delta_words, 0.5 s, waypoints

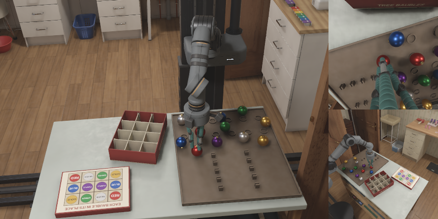R 86 1097 1181, 1 100 0, -49 0 87, 22. Base. Camera 1164, -3 61 79, 100 4 0

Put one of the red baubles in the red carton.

R right 0 tipaway 0 close 14
